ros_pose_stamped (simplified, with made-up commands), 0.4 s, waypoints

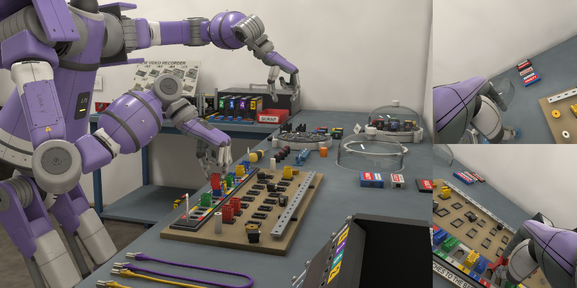R 442 -67 81, 6 0 -100, 100 1 6, 7, tips 15 30 124, 16 59 125, 7 44 66, -10 41 58. L 516 319 219, 0 0 -100, -97 -25 0, 19, tips 15 -23 125, 15 -70 125, 6 -43 74, -10 -40 66. Base. Camera 797 -1075 384, -32 92 -21, 94 33 0
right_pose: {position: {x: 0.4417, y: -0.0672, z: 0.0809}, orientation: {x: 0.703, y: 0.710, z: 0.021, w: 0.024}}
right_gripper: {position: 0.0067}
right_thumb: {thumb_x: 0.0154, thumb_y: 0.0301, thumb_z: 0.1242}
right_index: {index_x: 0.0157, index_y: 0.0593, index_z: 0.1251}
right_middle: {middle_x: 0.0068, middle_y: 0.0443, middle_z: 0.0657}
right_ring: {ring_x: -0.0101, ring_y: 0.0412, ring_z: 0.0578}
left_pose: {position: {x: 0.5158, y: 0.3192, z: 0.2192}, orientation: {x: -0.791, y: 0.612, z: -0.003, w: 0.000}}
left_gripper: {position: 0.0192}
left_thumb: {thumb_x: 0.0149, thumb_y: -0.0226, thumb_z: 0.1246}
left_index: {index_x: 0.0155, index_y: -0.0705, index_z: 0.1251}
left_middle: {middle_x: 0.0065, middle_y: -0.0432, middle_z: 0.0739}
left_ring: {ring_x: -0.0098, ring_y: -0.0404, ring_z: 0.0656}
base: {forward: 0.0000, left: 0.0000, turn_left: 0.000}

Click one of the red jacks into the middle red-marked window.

right_pose: {position: {x: 0.4356, y: -0.0659, z: 0.0603}, orientation: {x: 0.703, y: 0.711, z: 0.020, w: 0.023}}
right_gripper: {position: 0.0000}
right_thumb: {thumb_x: 0.0194, thumb_y: 0.0646, thumb_z: 0.1091}
right_index: {index_x: 0.0224, index_y: 0.0287, index_z: 0.1088}
right_middle: {middle_x: 0.0068, middle_y: 0.0453, middle_z: 0.0631}
right_ring: {ring_x: -0.0101, ring_y: 0.0424, ring_z: 0.0564}
left_pose: {position: {x: 0.5162, y: 0.3192, z: 0.2191}, orientation: {x: -0.791, y: 0.612, z: -0.003, w: 0.000}}
left_gripper: {position: 0.0191}
left_thumb: {thumb_x: 0.0151, thumb_y: -0.0229, thumb_z: 0.1242}
left_index: {index_x: 0.0154, index_y: -0.0703, index_z: 0.1250}
left_middle: {middle_x: 0.0064, middle_y: -0.0439, middle_z: 0.0734}
left_ring: {ring_x: -0.0099, ring_y: -0.0411, ring_z: 0.0649}
base: {forward: 0.0002, left: 0.0000, turn_left: 0.000}
